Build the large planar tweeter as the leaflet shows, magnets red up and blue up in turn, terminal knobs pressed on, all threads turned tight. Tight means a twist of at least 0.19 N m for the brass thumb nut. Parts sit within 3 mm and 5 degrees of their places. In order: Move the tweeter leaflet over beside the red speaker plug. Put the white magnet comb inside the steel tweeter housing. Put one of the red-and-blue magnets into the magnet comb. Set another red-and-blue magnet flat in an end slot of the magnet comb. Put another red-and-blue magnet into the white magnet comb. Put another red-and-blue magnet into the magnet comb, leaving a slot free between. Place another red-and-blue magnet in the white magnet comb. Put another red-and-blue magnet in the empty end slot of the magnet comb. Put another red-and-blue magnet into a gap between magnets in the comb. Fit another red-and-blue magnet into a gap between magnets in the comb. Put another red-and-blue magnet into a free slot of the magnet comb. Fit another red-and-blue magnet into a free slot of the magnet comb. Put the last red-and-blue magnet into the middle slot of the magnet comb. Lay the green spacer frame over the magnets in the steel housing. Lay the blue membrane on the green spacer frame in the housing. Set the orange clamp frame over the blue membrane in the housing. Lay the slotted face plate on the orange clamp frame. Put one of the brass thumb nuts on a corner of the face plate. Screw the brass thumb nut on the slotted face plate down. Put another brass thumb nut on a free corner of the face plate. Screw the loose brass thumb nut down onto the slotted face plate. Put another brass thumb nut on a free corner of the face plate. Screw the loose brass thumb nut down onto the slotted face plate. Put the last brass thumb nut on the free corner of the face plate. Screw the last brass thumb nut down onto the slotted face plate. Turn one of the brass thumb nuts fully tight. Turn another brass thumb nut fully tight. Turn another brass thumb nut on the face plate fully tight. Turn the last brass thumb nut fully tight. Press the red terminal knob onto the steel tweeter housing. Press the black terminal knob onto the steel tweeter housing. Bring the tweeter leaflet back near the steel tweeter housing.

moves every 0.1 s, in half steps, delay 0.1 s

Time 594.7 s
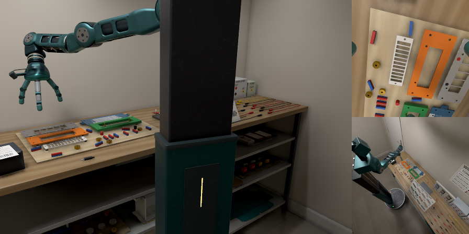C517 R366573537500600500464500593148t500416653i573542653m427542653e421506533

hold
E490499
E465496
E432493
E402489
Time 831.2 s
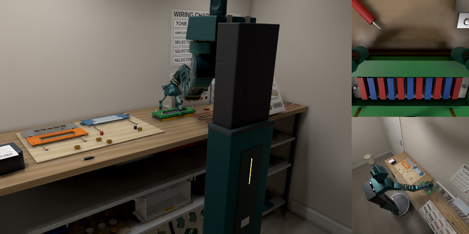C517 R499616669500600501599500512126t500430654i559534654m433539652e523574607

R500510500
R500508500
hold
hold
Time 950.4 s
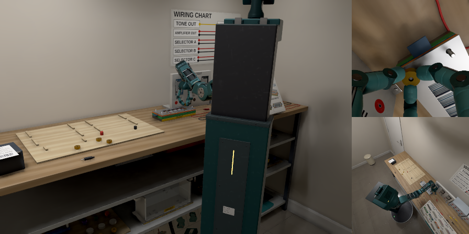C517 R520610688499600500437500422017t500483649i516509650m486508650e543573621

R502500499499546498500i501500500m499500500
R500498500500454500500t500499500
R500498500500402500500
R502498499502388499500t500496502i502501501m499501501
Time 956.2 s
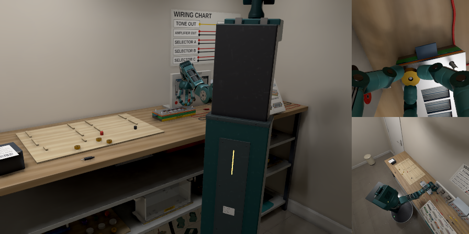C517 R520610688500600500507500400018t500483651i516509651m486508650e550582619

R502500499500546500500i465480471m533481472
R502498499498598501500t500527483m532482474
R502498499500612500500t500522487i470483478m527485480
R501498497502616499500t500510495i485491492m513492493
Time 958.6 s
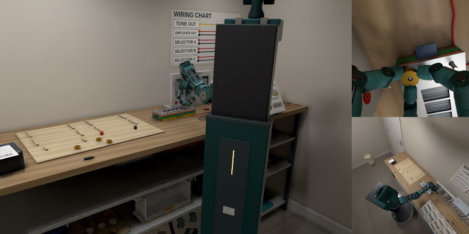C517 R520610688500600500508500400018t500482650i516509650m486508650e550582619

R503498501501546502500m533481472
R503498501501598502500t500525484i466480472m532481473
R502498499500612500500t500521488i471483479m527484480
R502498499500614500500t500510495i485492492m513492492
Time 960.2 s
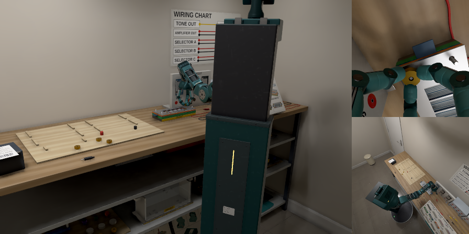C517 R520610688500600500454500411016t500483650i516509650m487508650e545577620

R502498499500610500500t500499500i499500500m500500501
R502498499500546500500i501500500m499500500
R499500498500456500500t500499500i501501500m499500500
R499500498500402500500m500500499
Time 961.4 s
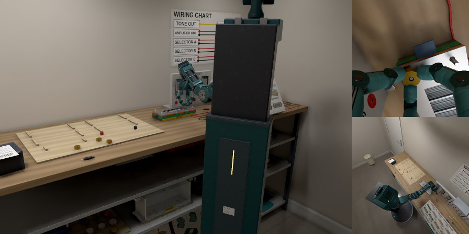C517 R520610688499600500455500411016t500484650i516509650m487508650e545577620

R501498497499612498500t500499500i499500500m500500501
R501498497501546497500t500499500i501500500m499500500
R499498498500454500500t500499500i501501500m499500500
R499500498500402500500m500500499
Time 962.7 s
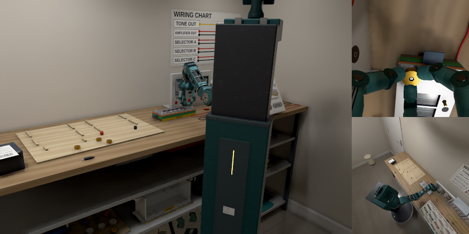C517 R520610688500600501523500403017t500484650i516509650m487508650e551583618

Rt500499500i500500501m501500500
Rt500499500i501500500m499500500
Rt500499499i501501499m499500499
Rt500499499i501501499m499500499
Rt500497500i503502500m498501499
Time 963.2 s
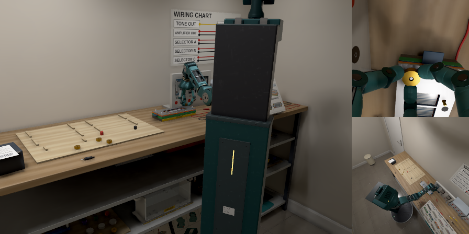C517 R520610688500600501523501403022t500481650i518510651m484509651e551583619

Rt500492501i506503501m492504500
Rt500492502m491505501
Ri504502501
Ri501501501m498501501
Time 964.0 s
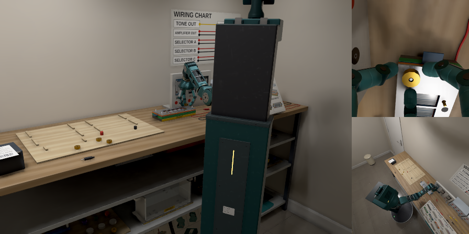C517 R520610688500600501523501403027t500477650i518511650m481511650e551583619

Rt500514494i483490491m517490491
Rt500499502i502501502m498501502
Rt500494503i506503503
Rt500494503i504502503m496502503
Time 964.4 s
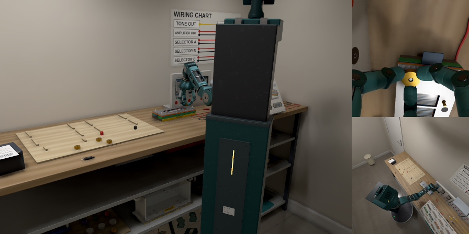C517 R520610688500600501523501403023t500480651i517510651m483510651e551583619

Rt500512495i485491492m516491492
Rt500526486i469482479m531482479
Rt500500501i503502501m497501501
Rt500504499i491495496m509495496
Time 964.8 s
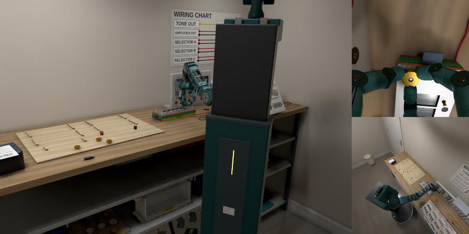C517 R520610688500600500523500403018t500483650i515509650m485509650e551583619

Rt500516492i476486485m523487485
Rt500528482i464479470m535480470
R500500500498534501500i465480471m534480471
R502498499498580501500t500525484
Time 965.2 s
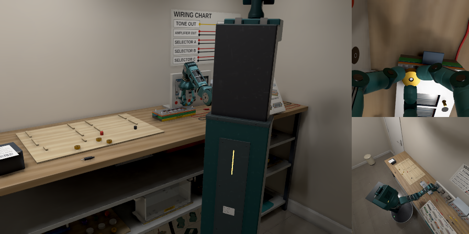C517 R520610688500600500519500402017t500484650i515509650m486508650e550583619

R502498499500606500500m533481473
R499498498500612500500t500522486i467481474m531483476
R499498498500612500500t500511495i484491491m515492491
R499498498499610498500t500499500i499500500m500500501
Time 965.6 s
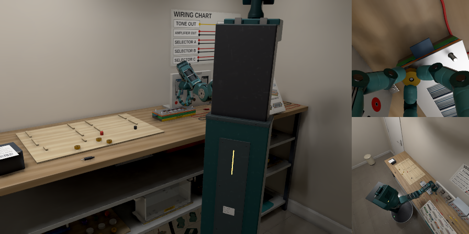C517 R520610688499600500445499417017t500484650i516509650m486508650e543573621

R499498498501546497500i501500500m499500500
R499500498502454499500t500499500i501501500m499501500
R499500498500400500500m500500499
R502500499500388500500t500497502i501501501m499501501
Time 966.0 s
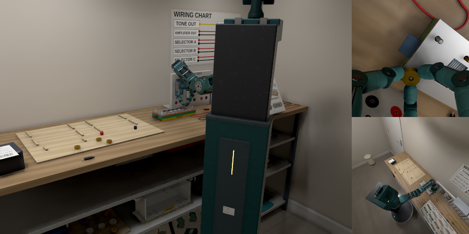C517 R520610688500600500439500421022t500481650i518510651m484509651e544575620

R502500499500388500500t500510496i485491493m515491493
R500500500500390500500t500522488i471483481m528484481
R501500502500454500500t500529481i465480471m535480470
R503500501501546502500t500527483m533481472
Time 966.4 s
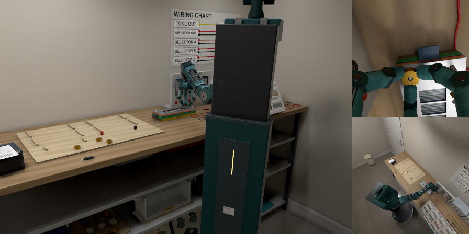C517 R520610688500600500512500401017t500483650i516509650m486508650e550582619

R502498499501600502500
R502498499500612500500t500523486i468482475m530483476
R500498500499612498500t500511494i484491491m515491491
R500498500499610498500t500499500i500500501m500500501
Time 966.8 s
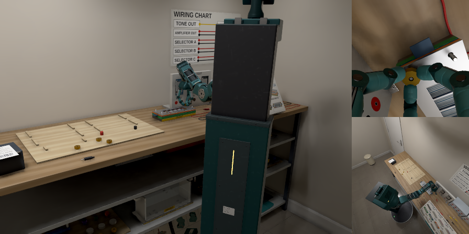C517 R520610688499600500445499416017t500483650i516509650m487508650e543573621

R501498497502546499500i501500500m499500500
R499500498502454499500t500499500i501501500m499501500
R499500498500402500500m500500499
R502500499500388500500t500497502i501500501m499501501
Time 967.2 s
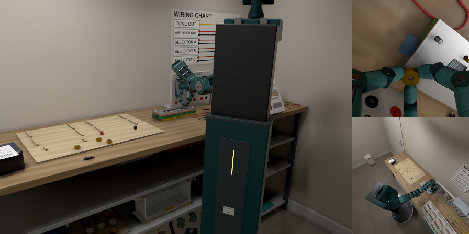C517 R520610688500600500439500421022t500481650i518510651m484509651e544575620

R503500501500386500500t500510496i484491492m515492492
R503500501500390500500t500523488i471483480m528484480
R501500502503456501500t500528482i465480471m535480470
R503498501501546502500t500526483
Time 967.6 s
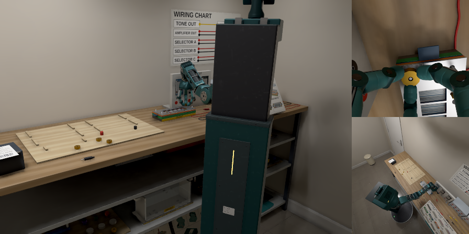C517 R520611688500600500512500401017t500483650i516509650m486508650e550583618

R502498499500598500500t500525484m533481472
R502498499500612500500t500523486i468482475m531483476
R502498499500614500500t500511495i484491491m515491491
R502498499500612500500t500499500i499500500m500500501
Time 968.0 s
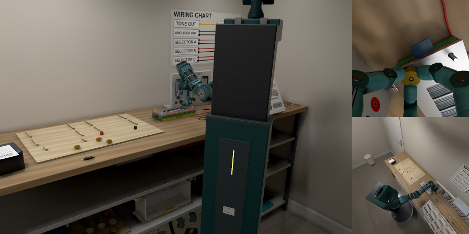C517 R520611688499600500445499416017t500483650i516509650m487508650e543573621

R502498499501546497500t500499500i501500500m499500500
R499498498501454497500t500499500i501501500m499501500
R499500498500402500500m500500499
R502500499500388500500t500497502i501500501m499501501
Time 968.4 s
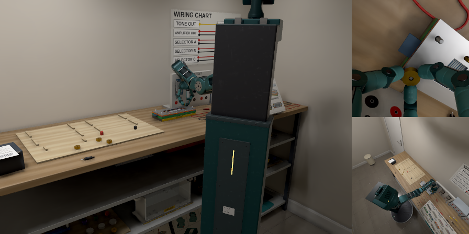C517 R520610688500600500439500421022t500481650i518510651m484509651e544575620

R502500499500386500500t500510496i485491492m515491492
R503500501500390500500t500522488i471483480m529484480
R501500502501456502500t500529482i465480471m535480470
R503498501501546502500t500526483
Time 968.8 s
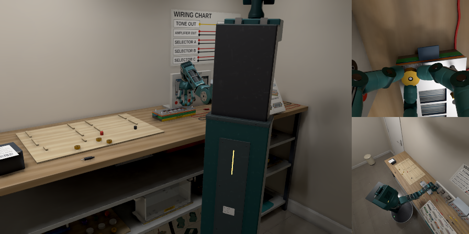C517 R520611688500600500512500401017t500483650i516509650m486508650e550583618

R503498501500598500500t500525484m533481472
R502498499500612500500t500523486i468482476m531482476
R502498499500614500500t500511495i484491491m515491491
R502498499500610500500t500499500i499500500m500500501
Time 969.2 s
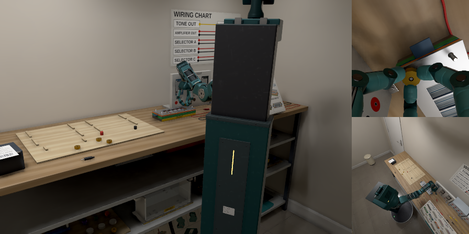C517 R520611688499600500445499416017t500483650i516509650m487508650e543573621

R502498499501546497500t500499500i501500500m499500500
R499498498501456497500t500499500i501501500m499500500
R499500498500402500500m500500499
R502500499500386500500t500497502i501501501m499500501
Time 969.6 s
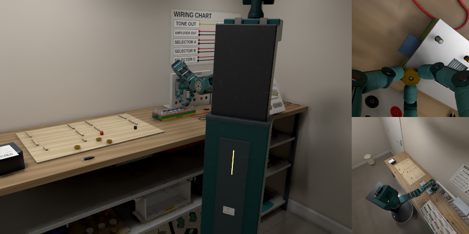C517 R520610688500600500438500421022t500481651i518510651m484509651e544575620

R502500499500386500500t500510496i485491493m515491492
R503500501500390500500t500522488i471483480m529483479
R501500502501454502500t500529482i465480471m536479469
R503498501501546502500t500526483m534480470
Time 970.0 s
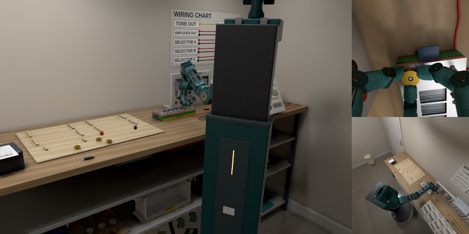C517 R520611688500600500512500401017t500483650i516509650m486508650e550583618

R503498501500600500500t500525484m534481471
R502498499500612500500t500523486i469482476m531482475
R502498499500614500500t500511495i484491491m516491491
R502498499500610500500t500499500i499500500m500500501
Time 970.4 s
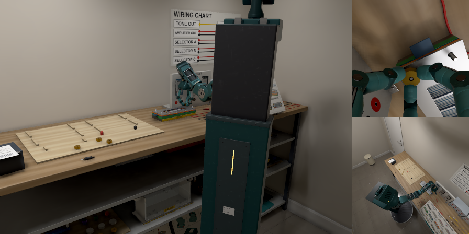C517 R520611688499600500445499417017t500483650i516509650m487508650e543573621

R501498497501544497500t500499500i501500500m499500500
R499500498501454497500t500499500i501501500m499500499
R499500498500402500500t500499500m500500499
R502500499500388500500t500497502i501501501m500500501
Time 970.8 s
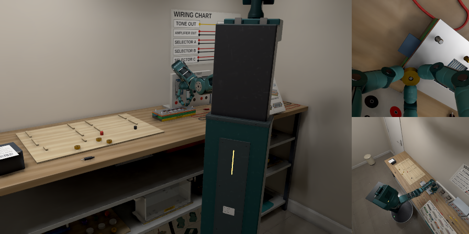C517 R520610688500600500431500428021t500481650i518510651m485509651e542571622

R503498501500388500500t500510496i485491493m515491492
R503500501500390500500t500523488i471483480m529483479
R501500502503454501500t500529482i465480471m536479469
R503498501501546502500t500526484
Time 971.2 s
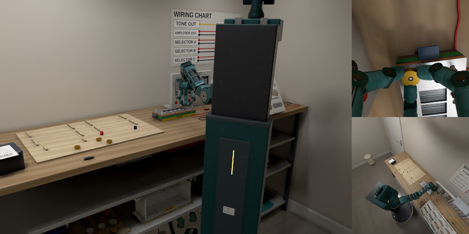C517 R520611688500600500512500401017t500483650i516509650m486508651e550583618

R502498499500598500500
R502498499500612500500t500523486i468482476m531482475
R502498499500614500500t500511495i484491492m516491491
R502498499500610500500t500499500i499500500m500500501
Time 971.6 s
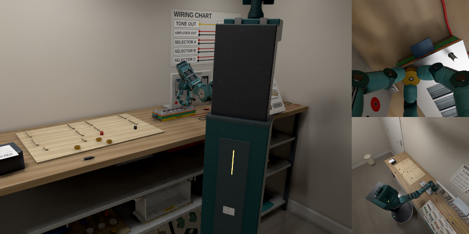C517 R520611688499600500445499416017t500483650i516509650m487508650e543573621

R501498497501546497500i501500500m499500500
R499500498499456498500t500499499i501501499m499500499
R499500498500402500500t500499500m500500499
R502498499500388500500t500497501i501501501
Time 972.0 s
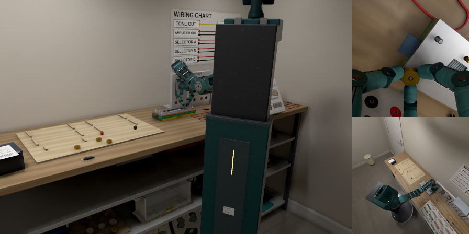C517 R520611688500600499438499421022t500481650i518510651m484509651e544575620

R502498499500386500500t500510496i485491493m516491492
R503500501501388502500t500523488i471483481m529483479
R503500501503422501500t500529483i466480472m535480470
R503500503503466501500
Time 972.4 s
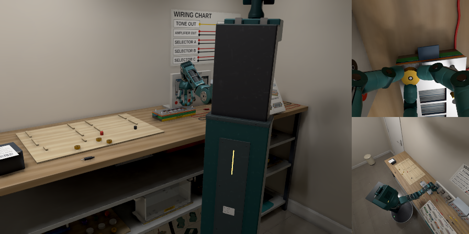C517 R520610688500600500515500401017t500483650i516509650m487508650e551583618

Rt500525484
Ri466480472
Rt500523486i468482476m531482475
Rt500511495i484491491m516491491
Rt500499500i499500500m501500500
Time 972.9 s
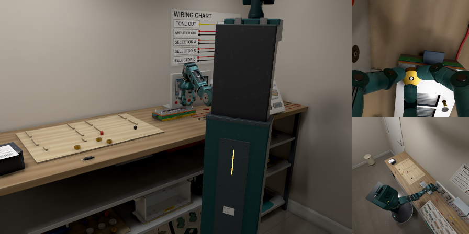C517 R520610688500600501523501403018t500482650i517510651m486508651e551584618

Rt500499500i501500500m499500500
Rt500499500i501501500
Rt500499500i501501500m499500499
Rt500497500i503502500m498501499
Rt500492501i506503501m492504500
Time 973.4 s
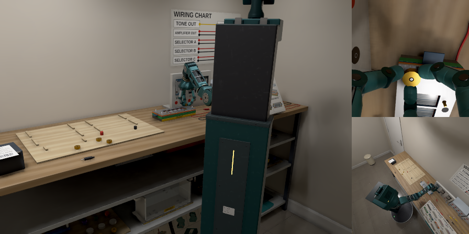C517 R520610688500600501523501403024t500480650i519511651m483510651e551584619

Rm491505501
Rt500494501i504502501
Rt500498501i501501501m498501501
Ri499500500
